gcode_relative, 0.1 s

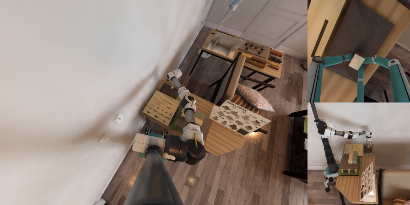R 717 -95 55, 0 0 -100, 95 -32 0, 14, tips 0 -20 198, 6 9 196, -4 9 196. Base. Camera 33 6 1213, 35 7 -93, 20 -98 0

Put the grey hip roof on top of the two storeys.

G91 G1 X-1.0 Y-0.1 Z5.0 A0.0 B0.0 C0.0 S0.0
